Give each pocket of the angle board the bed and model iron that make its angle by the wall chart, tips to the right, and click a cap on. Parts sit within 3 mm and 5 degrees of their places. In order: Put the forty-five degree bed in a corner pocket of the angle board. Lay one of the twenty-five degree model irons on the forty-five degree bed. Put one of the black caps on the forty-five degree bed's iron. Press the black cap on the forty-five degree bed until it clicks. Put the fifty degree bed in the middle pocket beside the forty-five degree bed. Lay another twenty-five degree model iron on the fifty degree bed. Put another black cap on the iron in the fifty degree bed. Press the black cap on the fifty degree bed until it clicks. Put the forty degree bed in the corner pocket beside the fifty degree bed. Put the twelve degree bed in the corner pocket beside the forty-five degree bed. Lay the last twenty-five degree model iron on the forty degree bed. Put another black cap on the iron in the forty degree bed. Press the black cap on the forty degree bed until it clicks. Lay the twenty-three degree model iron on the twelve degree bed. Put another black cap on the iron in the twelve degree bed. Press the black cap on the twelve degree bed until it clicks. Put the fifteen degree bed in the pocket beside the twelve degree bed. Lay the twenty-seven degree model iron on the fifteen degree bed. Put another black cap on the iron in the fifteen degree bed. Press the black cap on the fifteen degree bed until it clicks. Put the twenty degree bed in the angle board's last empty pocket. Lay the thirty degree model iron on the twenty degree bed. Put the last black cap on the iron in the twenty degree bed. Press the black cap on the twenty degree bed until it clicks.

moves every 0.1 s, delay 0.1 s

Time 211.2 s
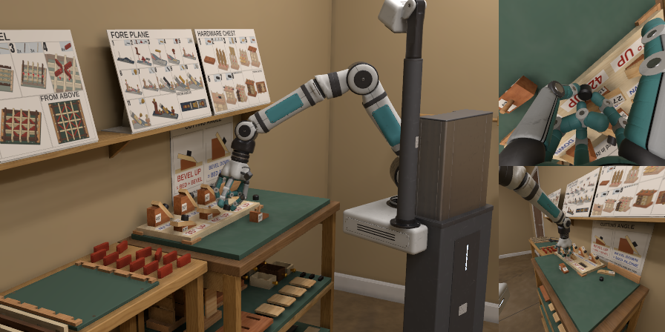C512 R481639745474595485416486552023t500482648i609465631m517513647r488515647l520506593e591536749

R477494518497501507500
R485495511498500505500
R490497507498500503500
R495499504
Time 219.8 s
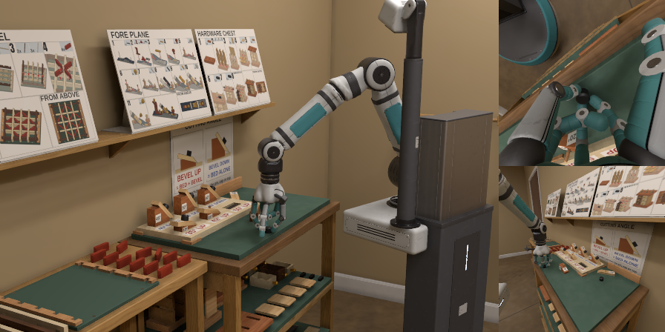C512 R516652721498600501413498550021t500485647i609465631m511517647r489516647l520506593e600532740

Rt500505495m497491496r502495497
hold
hold
R501496500
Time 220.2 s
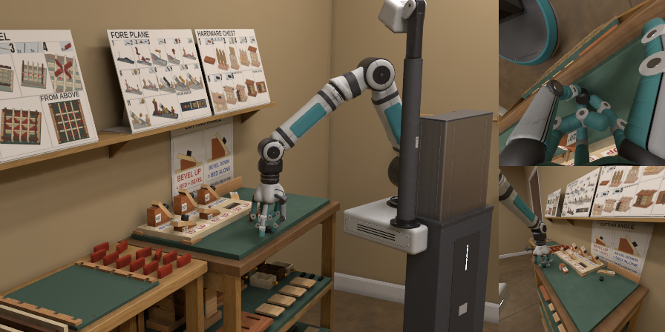C512 R516652721498600501413498550020t500484645i609465631m512516647r489516646l520506593e600532740

R501493500
R501489500501500501500
R501487500
R501488500
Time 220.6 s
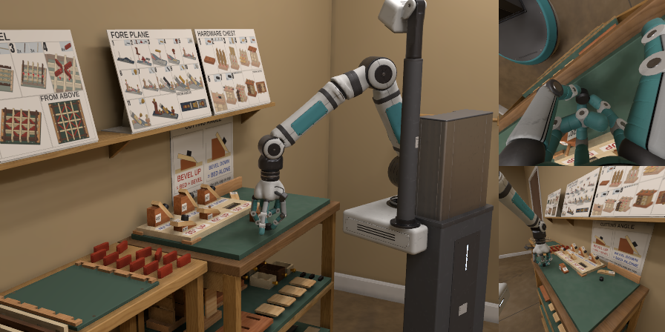C512 R516649721497600502413497550020t500484645i609465631m512515647r489516646l520506593e601531740

R501491501
R501494501
R501496500
hold
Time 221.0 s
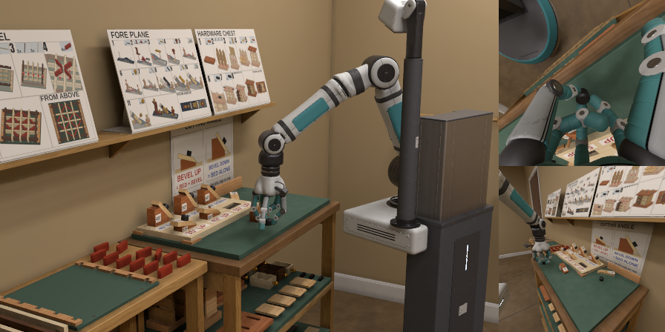C512 R516646721497600502413497550020t500484645i609465631m512515647r489516646l520506593e603530740

hold
hold
R495498505499500501500
R487496510498500502500
R478495516497500504500
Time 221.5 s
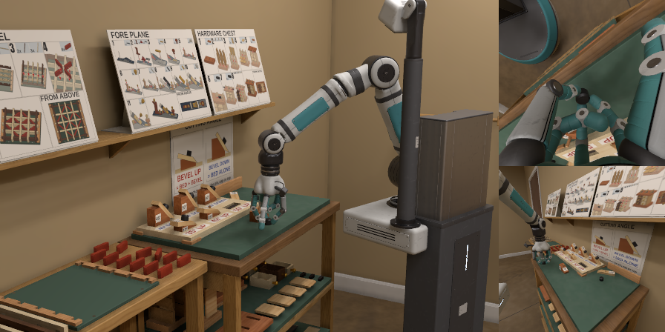C512 R515645722497600501413496550020t500484645i609465631m512515647r489515646l520506593e603530740

R470494521495500505500
R462493526494500506500
R457492530494500507500
R455491531493501507500
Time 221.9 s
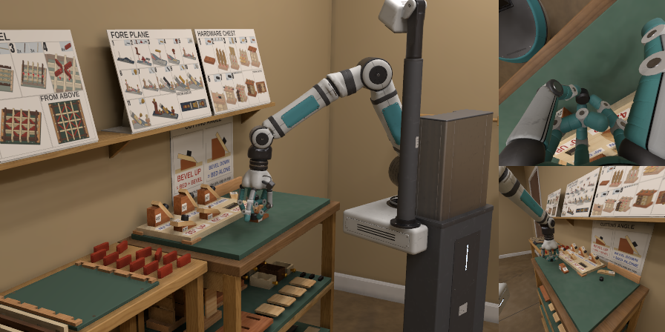C512 R502643730490599495414494550020t500484645i609465631m512515647r489515646l520506593e598532743

R456491531493501507500
R458491530494500507500
R461492528494500507500
R467493523495500506500
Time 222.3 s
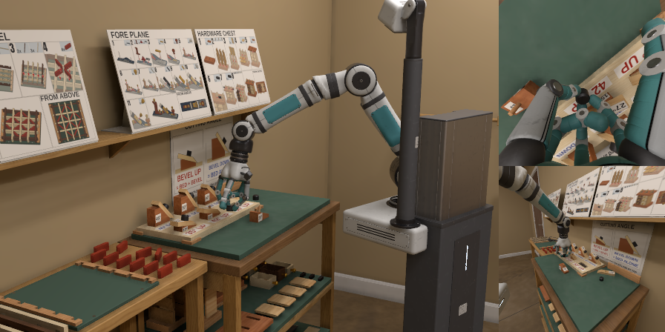C512 R482640743481597485414492551020t500484645i609465631m512515647r489515646l520506593e588537749

R475494518496501505500
R484495512
R490497507498500502500
R494499504499500502500
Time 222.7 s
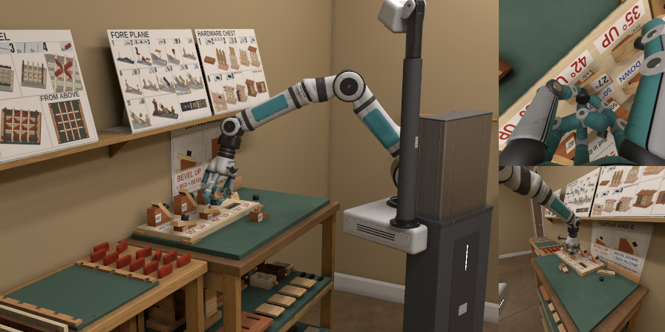C512 R470637750476595479415490552020t500484645i609465631m512515647r489515646l520506593e581542753

R497499502
R500499501500500501500
R501499500
hold
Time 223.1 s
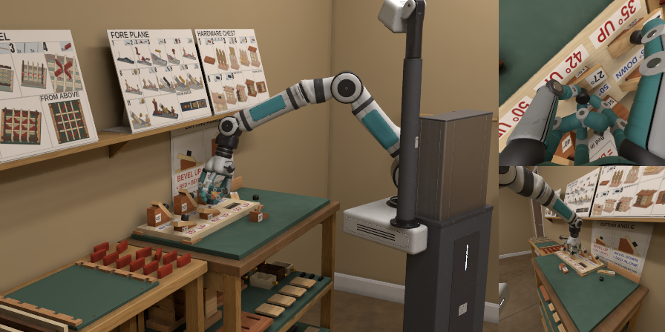C512 R468637752474594478415489552020t500484645i609465631m512515647r489515646l520506593e580543754

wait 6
R502499499
R502500498500500499500
R502501498
R501502499
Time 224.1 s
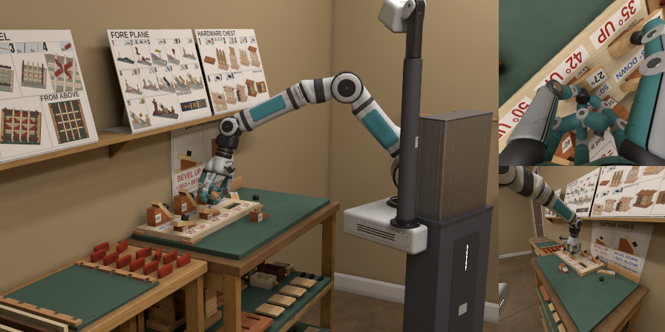C512 R468638751474594478415489552020t500484645i609465631m512515647r489515646l520506593e580543754

R501503499
R501503499
R501503499
R501502499
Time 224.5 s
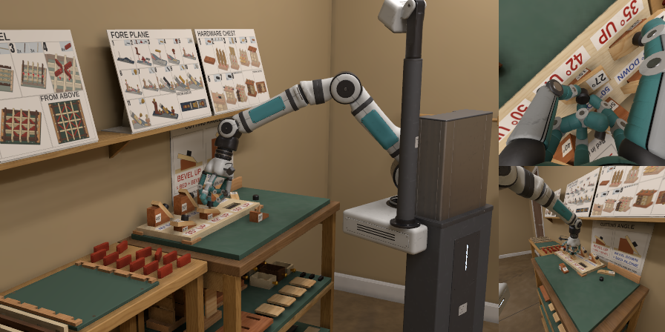C512 R468639751475594478415490552020t500484645i609465631m512515647r489515646l520506593e579543753

R501501500
hold
hold
hold
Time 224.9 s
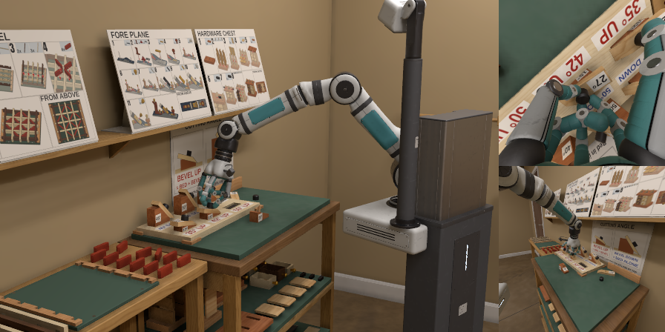C512 R468640751475594478415490552020t500484645i609465631m512515647r489515646l520506593e579544753

Rt500491498m504506500r496506500
hold
Rt500491497m504506499r496506499
Rt500486500m502504500r498503500
Rt500485503m500501500r500500501
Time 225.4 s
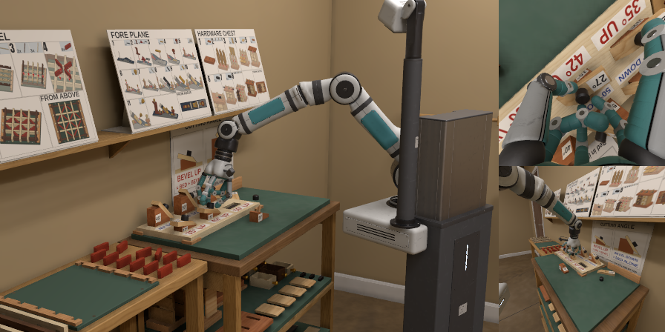C512 R468640751475594478415490552035t500475643i609465631m515520646r485521645l520506593e579544753

Rm499499500
Rt500494503
hold
hold
R502494501
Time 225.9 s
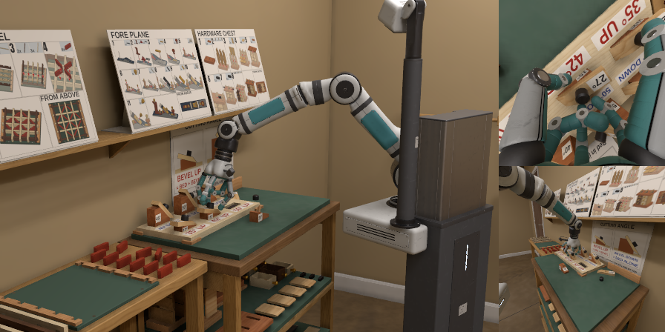C512 R468640751475594478415490552043t500461647i609465631m514520646r485520647l520506593e579544753

R503488502
R504486503500500499500
R507488503500500498500
R513494502500500494500
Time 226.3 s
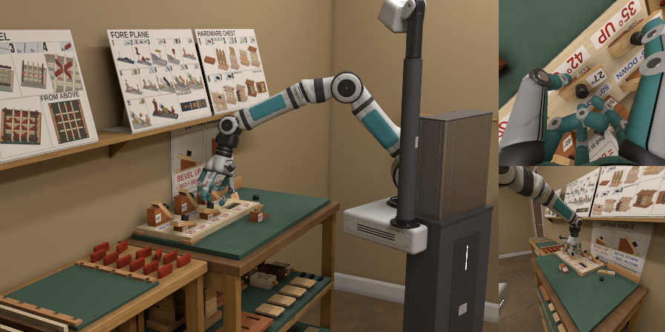C512 R469636752476594478415491552043t500461647i609465631m514520646r485520647l520506593e580543754

R518499501500499491500
R513504500500499493500
R505506499
R501508498
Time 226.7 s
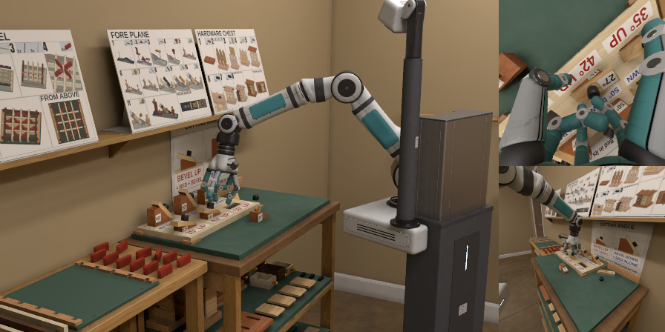C512 R474637752485596478414498552043t500461647i609465631m514520646r485520647l520506593e580543754

R500508497
R501508497m501501502
Rm501501503
Rm501500502
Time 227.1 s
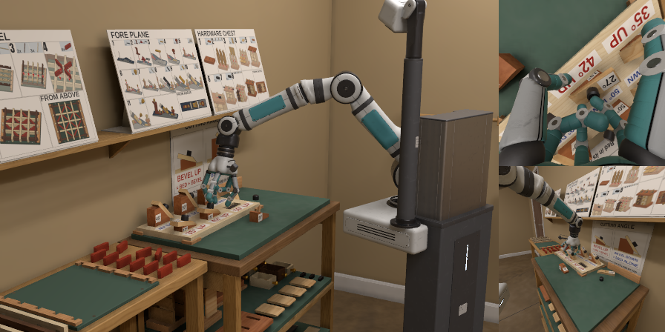C512 R473638752484596478415497552041t500461647i609465631m513518644r485520647l520506593e579543754

hold
R503506499m502501503
R504501500
R504496501
R504492502m503503503
R504489502m503503502
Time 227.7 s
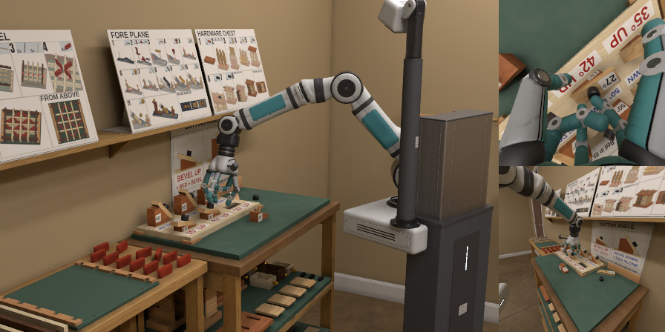C512 R474637752484596478414498552042t500461647i609465631m514519647r485520647l520506593e580543754

R511492502499499500500m500501500
R519498503m499500498
R530502504499499500500m498499498
R540503505498498501500
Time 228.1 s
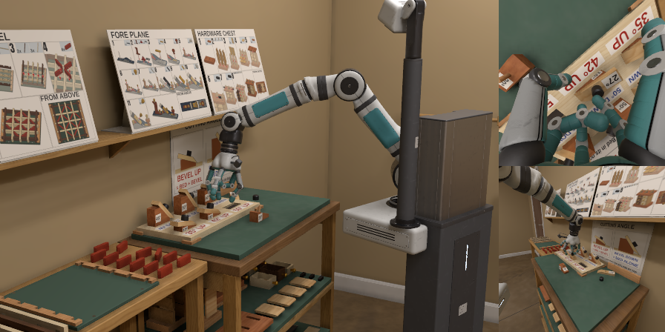C512 R478635753485596477414499551044t500461647i609465631m515521648r485520647l520506593e583541754

R546504506497498501500
R547504506498498501500
R539503505498498500500
R530502504
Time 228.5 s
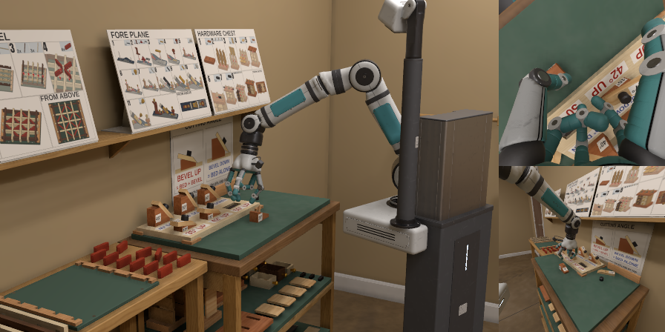C512 R496637755484595473413499549043t500461647i609465631m514520647r485520647l520506593e596533754

R521501503499499500500
R515500502
R509500501
R505501501
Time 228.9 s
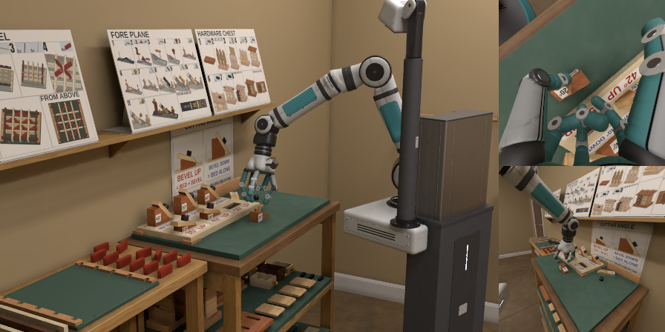C512 R506638757484594472412499547043t500461647i609465631m514520647r485520647l520506593e603530754

hold
hold
hold
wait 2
R501506499
